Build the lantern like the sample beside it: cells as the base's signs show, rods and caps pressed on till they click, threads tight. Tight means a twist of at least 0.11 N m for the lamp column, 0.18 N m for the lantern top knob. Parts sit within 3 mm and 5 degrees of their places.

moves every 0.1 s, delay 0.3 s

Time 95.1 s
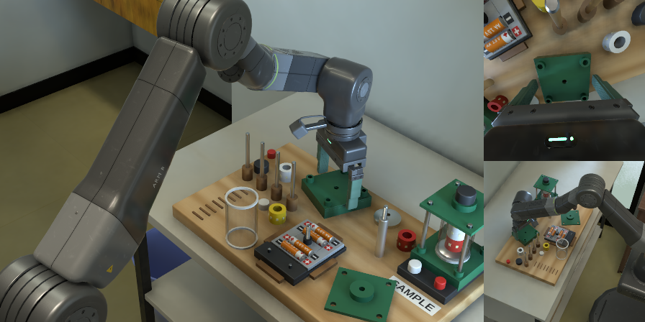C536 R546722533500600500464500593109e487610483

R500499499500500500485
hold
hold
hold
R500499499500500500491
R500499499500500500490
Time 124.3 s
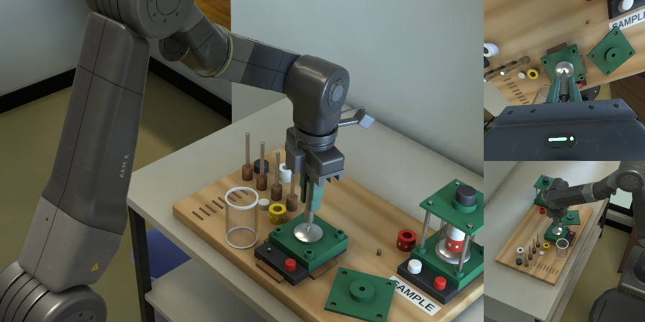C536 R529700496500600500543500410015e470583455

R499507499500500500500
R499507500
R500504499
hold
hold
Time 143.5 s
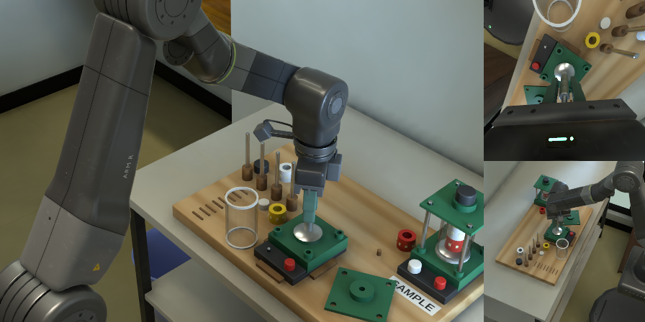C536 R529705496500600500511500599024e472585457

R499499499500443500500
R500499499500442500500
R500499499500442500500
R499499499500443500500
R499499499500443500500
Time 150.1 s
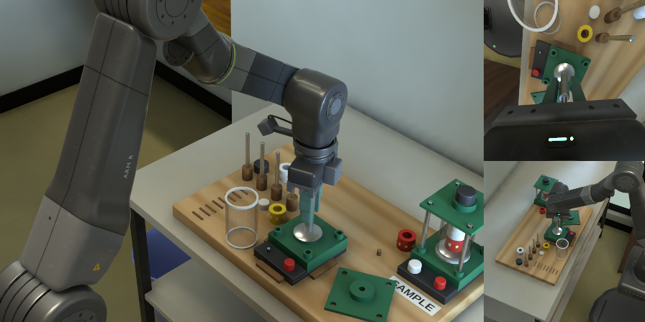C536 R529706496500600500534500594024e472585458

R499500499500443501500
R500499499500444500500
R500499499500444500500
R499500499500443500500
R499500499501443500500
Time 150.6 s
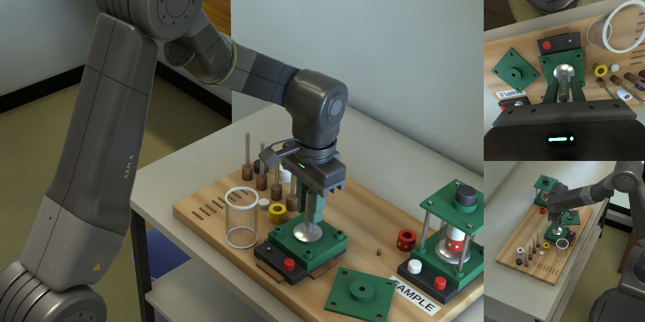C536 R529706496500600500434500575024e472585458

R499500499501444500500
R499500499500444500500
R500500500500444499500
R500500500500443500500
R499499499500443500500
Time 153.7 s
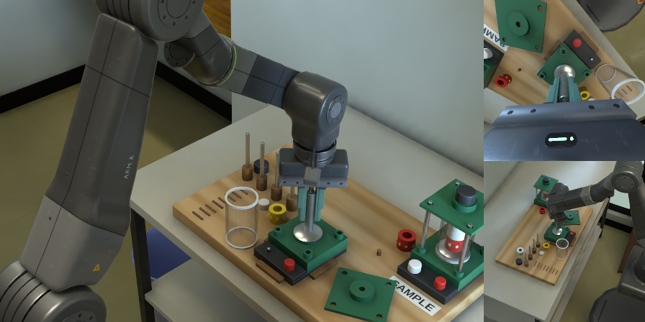C536 R529707496500600500401500515015e473586458

R500503500500558500500
R500503500500558500500
R499504500500559500500
R499504500500559500500
R499504500500558501500
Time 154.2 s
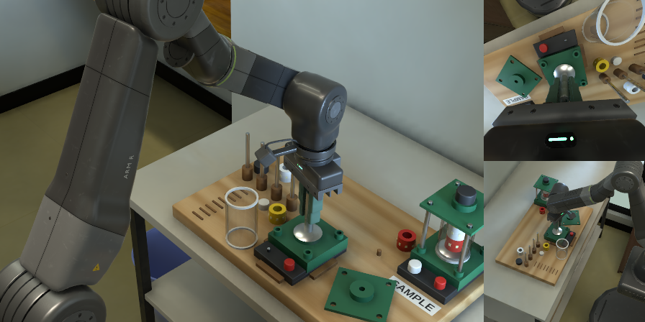C536 R529707496500600500464500593016e473586458

R499504500500558500500
R499503500500559500500
R499503500500559500500
R499503500500558500500
R499503500500558500500
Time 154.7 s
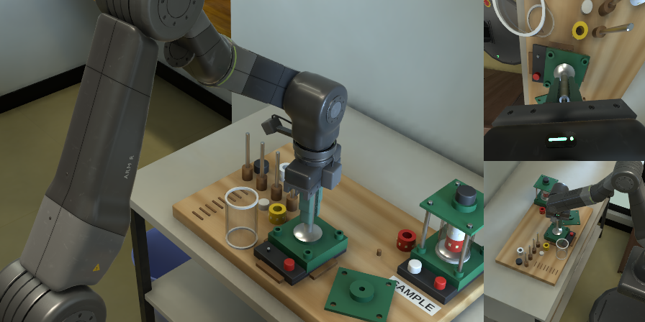C536 R529707496500600500565500576016e473586458

R500504499500559500500
R500503499500555500500
R499504499500535500500
hold
hold
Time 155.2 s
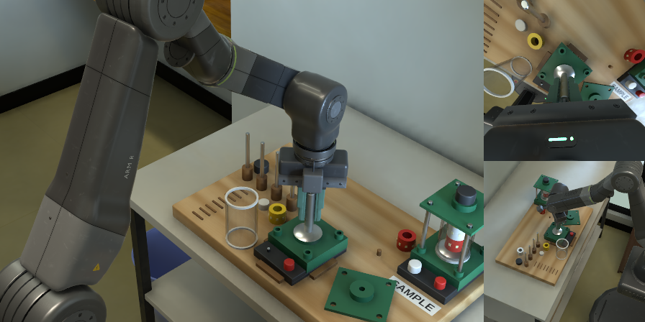C536 R529707496500600500598500481016e473586458

R499503499500502500500
R500500500500500500500
hold
hold
hold
R499499499500500500500
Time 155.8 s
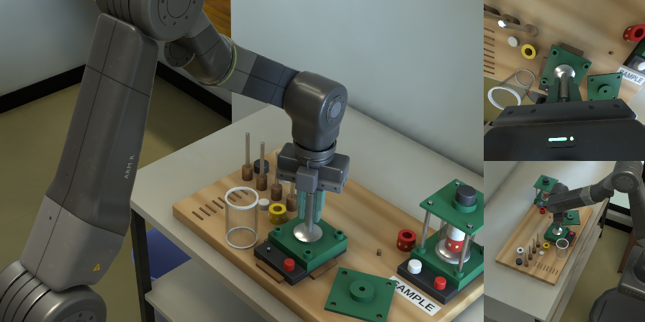C536 R529707496500600500593500463015e473586458

hold
hold
hold
R499499499500500500510
R500499499500500500509
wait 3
R499500500
hold
R499495499500501500500
R499488499500502500500
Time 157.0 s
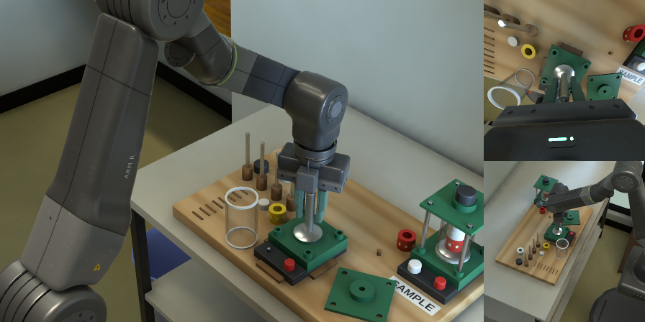C536 R529707496500600500593500463024e473585458

R499475499
R499461499500501500522
R499454499500500500500
R500457499
R505468500498497501500
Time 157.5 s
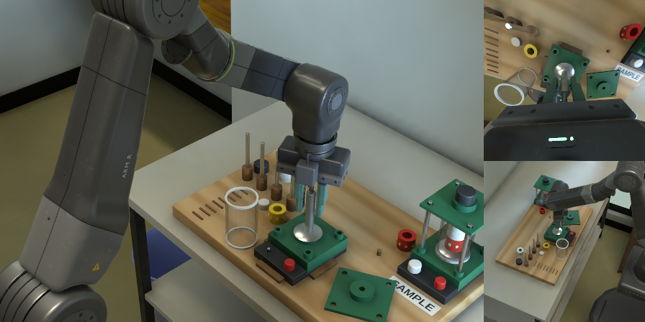C536 R529701496500600500592500461024e470584455

R512480500496493501500
R522496501493487502500
R531509501490482503500
R536518501488477502500
R538522500486473501500
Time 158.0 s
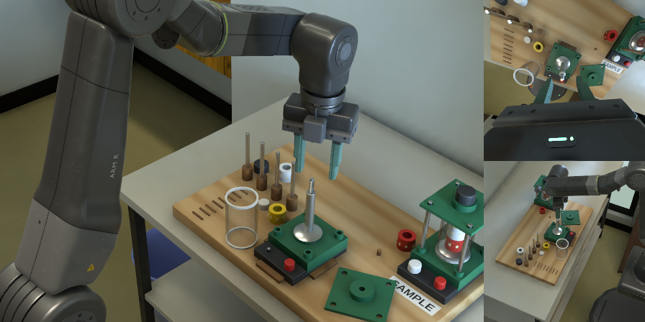C536 R532682496499600497594500466046e466580450

R537524500484471499500
R537525500484471497500
R536526500485471496500
R536527501485471494500
R534529502487473493500
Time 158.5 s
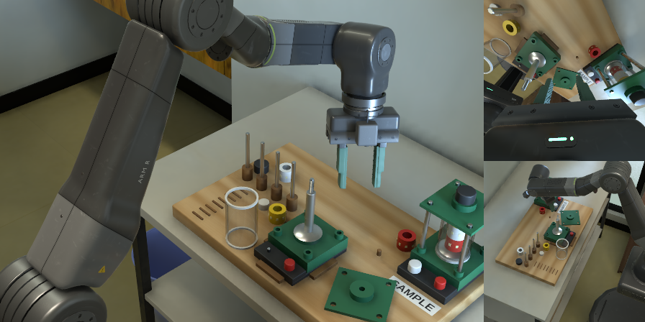C536 R551692497503596473599500510046e482593465

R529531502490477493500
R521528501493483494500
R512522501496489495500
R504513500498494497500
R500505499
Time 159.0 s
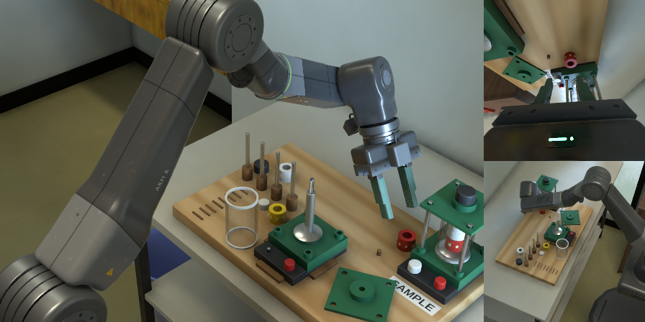C536 R570707498529585457582501557046e491607477

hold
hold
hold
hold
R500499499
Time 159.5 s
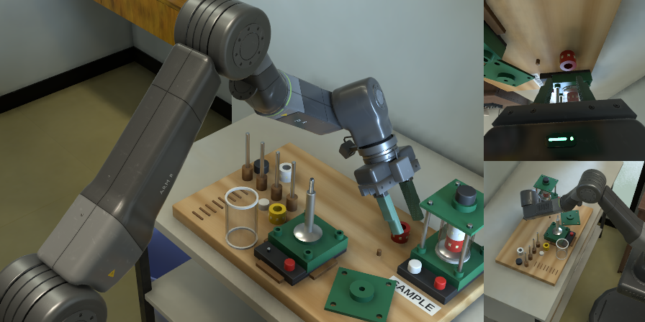C536 R573714498538582457575500566046e493611479

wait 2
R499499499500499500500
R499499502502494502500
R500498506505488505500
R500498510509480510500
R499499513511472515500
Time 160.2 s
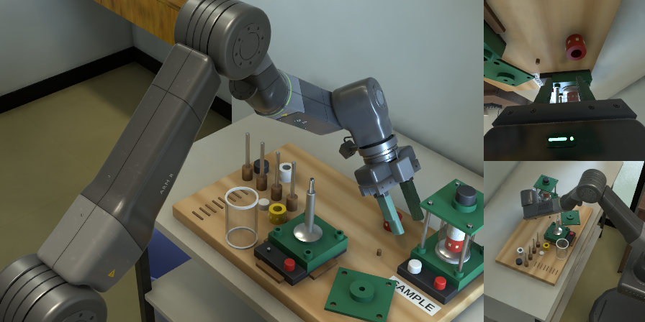C536 R574714498538582458574500567046e493611479

R497498514511467519500
R496498514509464522500
R496497513506462523500
R494497511503461525500
R493497510499460525500
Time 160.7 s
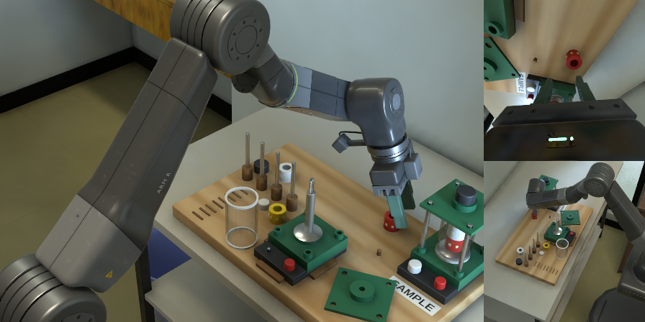C536 R573713504527596489535501594046e492605472

R494498509496460525500
R495500506493464523500
R496503504491468519500
R496504501492475513500
R497504499494483509500
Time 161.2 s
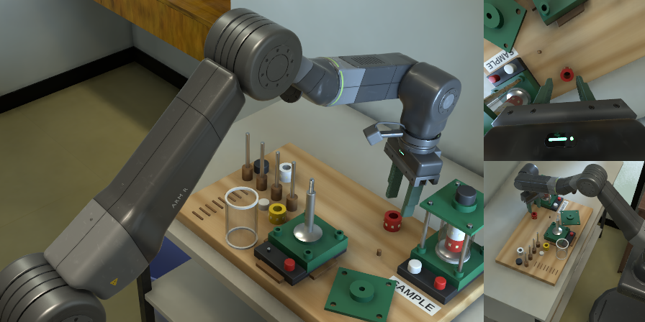C536 R571712510485599494463500593046e503615473

R498502498496491504500
hold
R499499499500500500500
hold
R499500500
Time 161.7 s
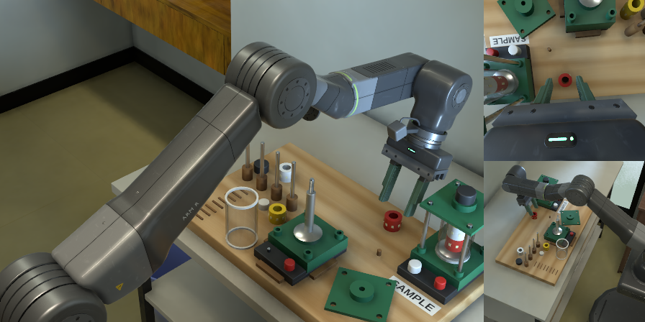C536 R570714511472593475434500575046e510631481

R499507500
R499514500
R499517500
R499515500
R499508500
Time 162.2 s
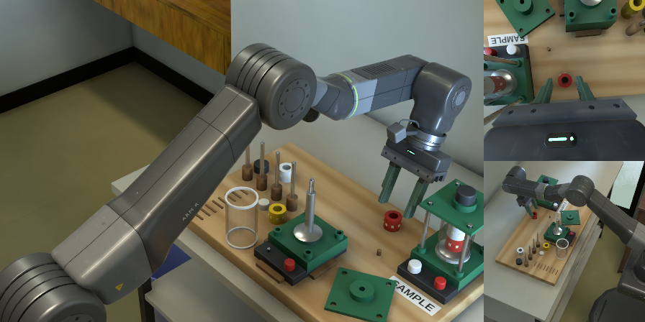C536 R570716511472593476434500575046e510632481

R500502499
hold
R499499499500500500478
R499499500
hold
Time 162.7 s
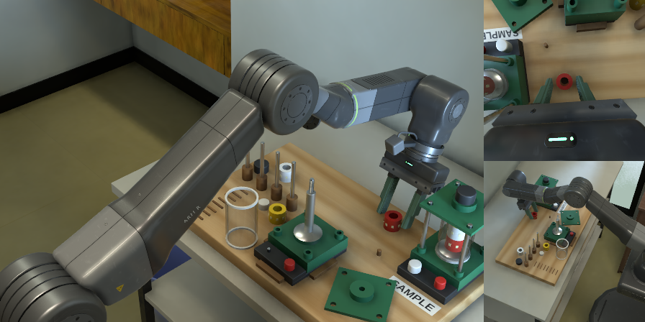C536 R570722511472593476434500575046e511635482

hold
hold
hold
hold
R499500499500500500490
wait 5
R499491499
R498481499
R493470497
R487462495
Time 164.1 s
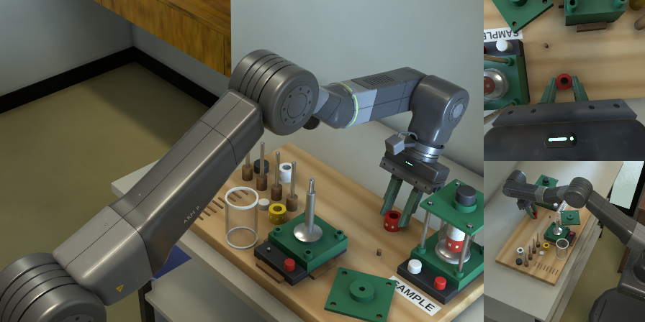C536 R570722511472593475434500575031e511635482

R479457492
R471457489
R463458486
R459461484
R456464483
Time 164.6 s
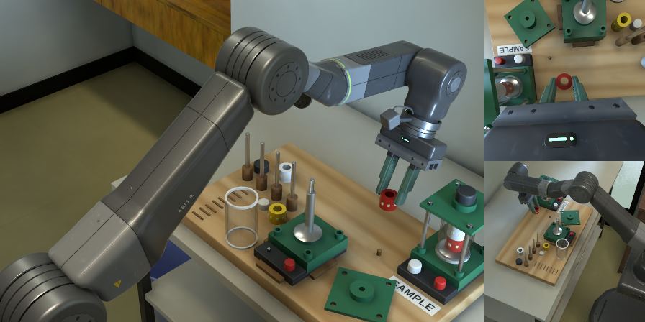C536 R565705509472593476434500575031e505622478

R455466483
R457470483
R461476485
R472487489
R483496494
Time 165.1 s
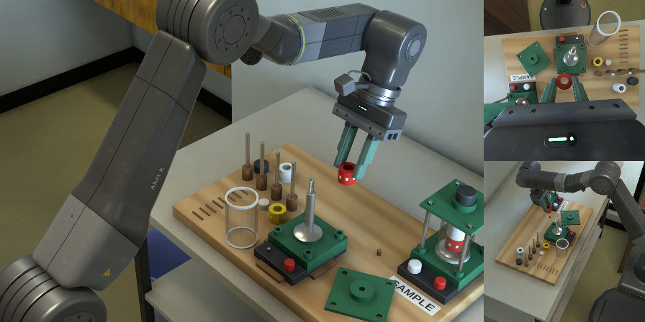C536 R542685501472593476434500575031e486597467

R492500497
hold
hold
R499499499
hold
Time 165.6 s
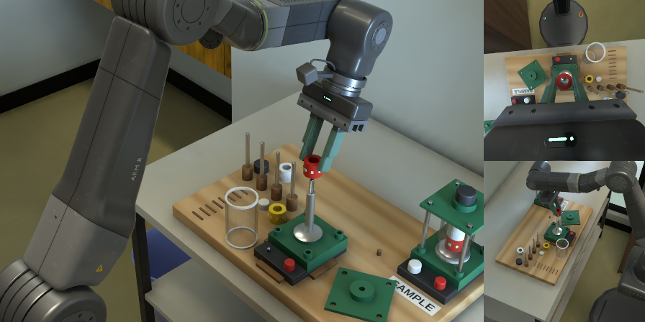C536 R529679496472593475434500575031e476588461

R499502499
R499504498
R500506498
R500507499
R500508500
R499510500
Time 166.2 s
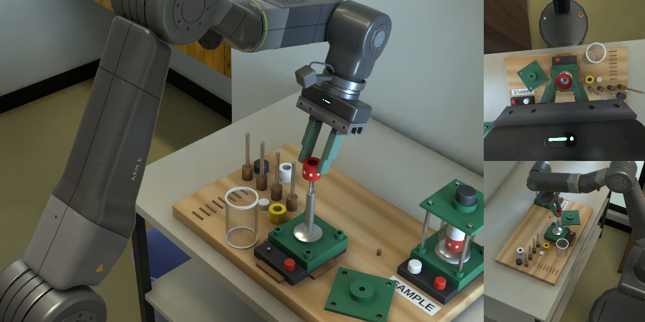C536 R529680496472593475434500575031e476588461

R499517499
R499524499
R499528499
R500528499
R500528499
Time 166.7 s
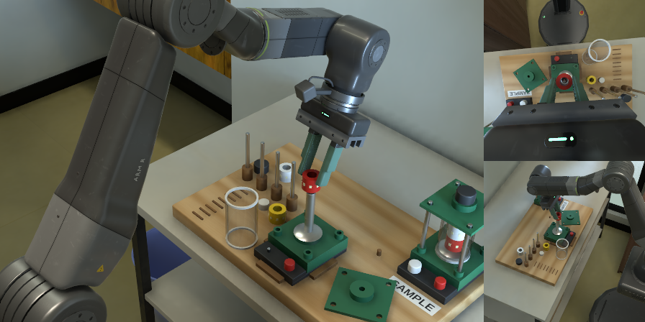C536 R529688496471593475434500575031e478590462

R499528499
R499529500
R499527500
R500517499
R499507499
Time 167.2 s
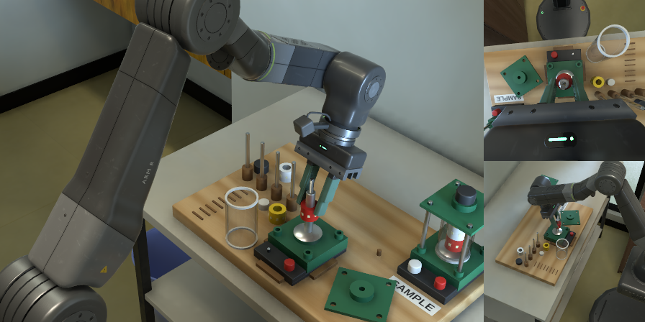C536 R529703496471593475434500575031e483595467

R499502499
hold
hold
R500500500
hold
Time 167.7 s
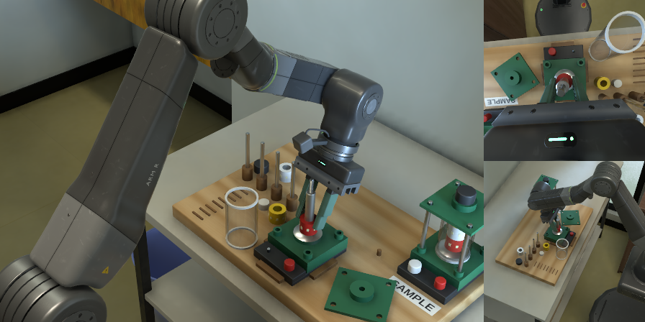C536 R529710496472593475434500575031e485598470

hold
R499499499
R499499499500500500500
hold
hold
hold
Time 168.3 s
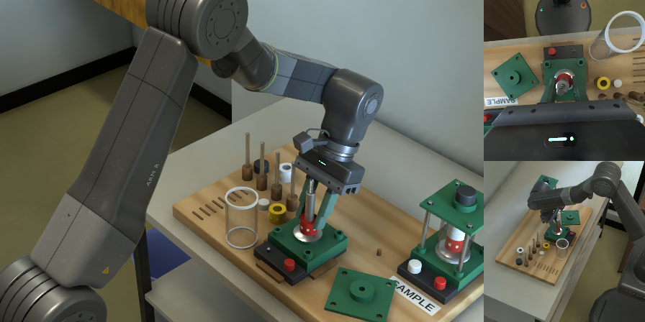C536 R529710496471593475434500575031e485598470

R500499500500500500511
hold
hold
hold
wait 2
R499498499
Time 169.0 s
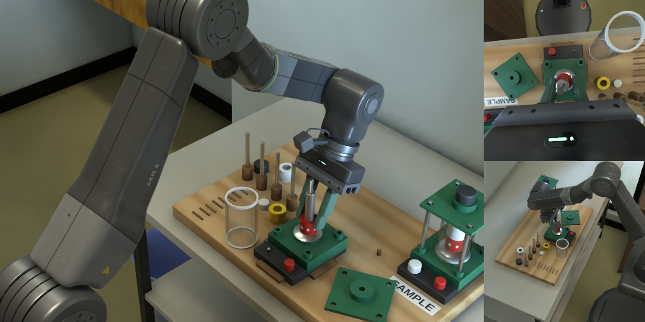C536 R529710496471592475434500575032e485598470

R499491499501500499500
R499482499501500499504
R499468499
R500459501501500499500
R502459505502500498500
R504467511502500497500
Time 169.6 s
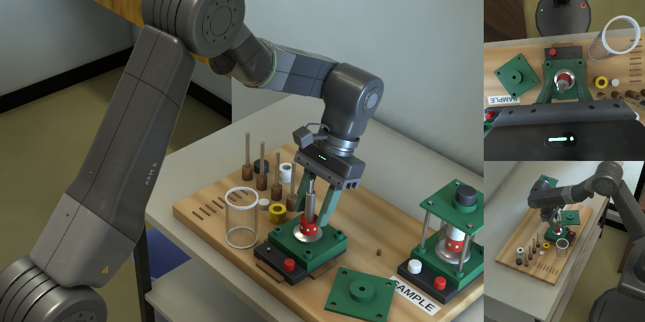C536 R529706496472593476434500575042e484596468

R508483521503500496500
R509500530504500496500
R509515539505500495500
R507524545506500493500
R501528547507500492500
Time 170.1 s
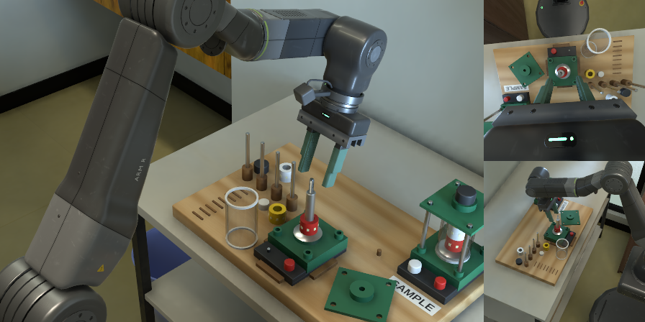C536 R531688502477595479434500575046e479591464

R495529548508500492500
R489529548508500492500
R484528546507500492500
R479526541506500493500
R477523534505500495500
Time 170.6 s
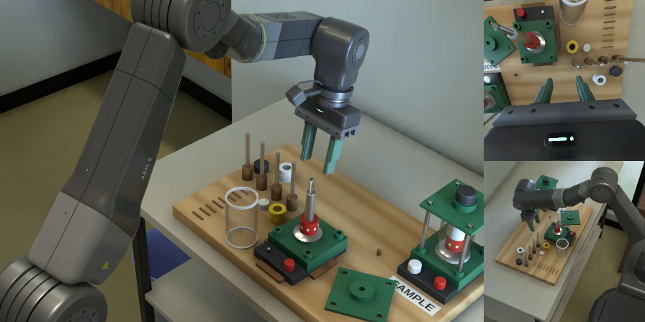C536 R534701526488599490434500575046e480600477

R481516524504500497500
R487509514503500498500
R494503506
hold
R500500499500500500500
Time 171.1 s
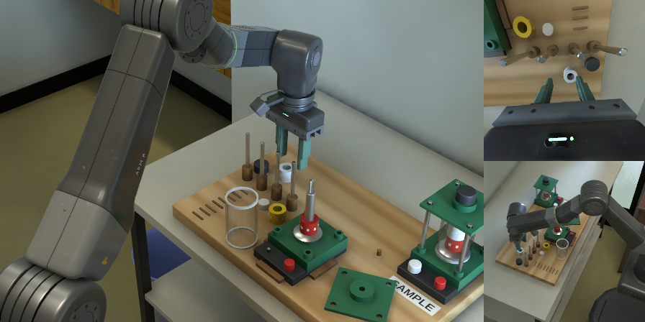C536 R524714547499600499434500575046e474606487

hold
R500501498
R500507498
R500514499
R500517499
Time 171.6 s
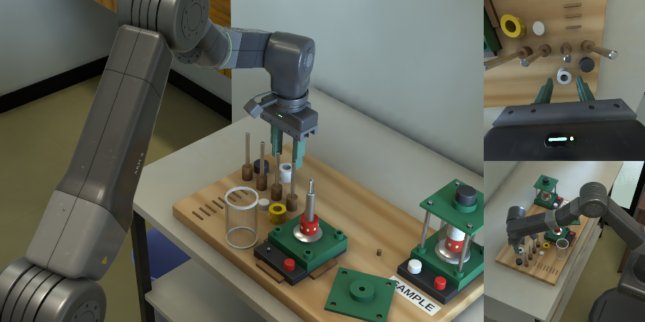C536 R523715549500600500434500575046e473606488

R500514499
R500507499
hold
hold
R500499498500500500479
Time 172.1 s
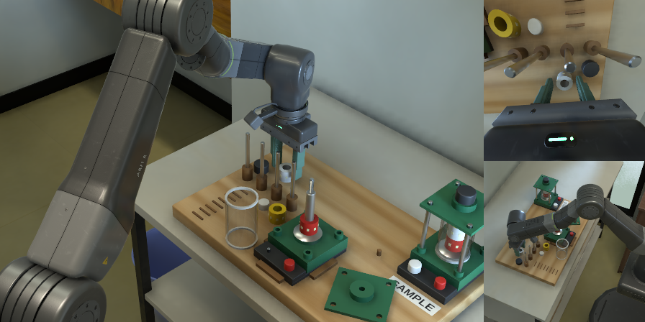C536 R523722548500600500434500575046e474609491

hold
R500499499
hold
hold
hold
hold
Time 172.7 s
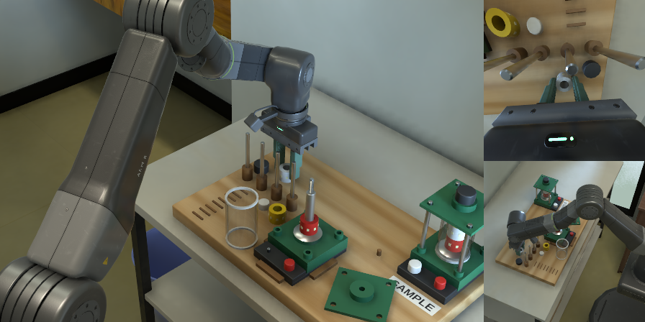C536 R523723548500600500434500575031e474609491

R499499499500500500490
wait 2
R500498499
R500491499
R500481499
R500471497
R500463494
R502460486
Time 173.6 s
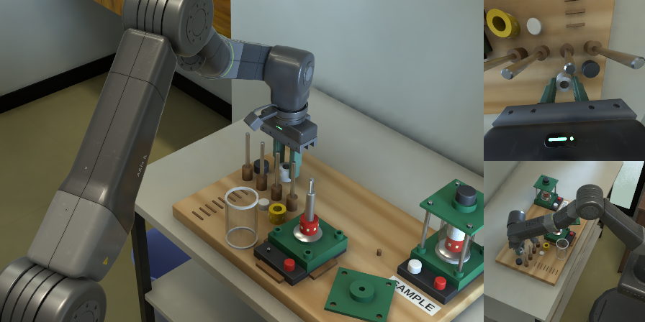C536 R523721549500600500434500575031e474609490

R503459477
R504462466
R505464458
R506468453
R507471449
